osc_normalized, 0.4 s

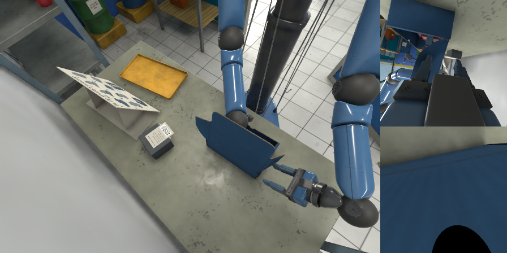R 492 59 15, 0 0 -100, -8 -100 0, 65. L 571 246 155, -6 -81 -58, 100 -6 -1, 56. Base. Camera 779 145 820, -29 -33 -90, -56 82 -13

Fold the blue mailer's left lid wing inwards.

[0.000, 0.000, 0.000, 0.000, 0.000, 0.000, -0.38, 0.003, -0.311, -0.005, -0.118, 0.016, -0.039, -0.20, 0.000, 0.000, 0.000]
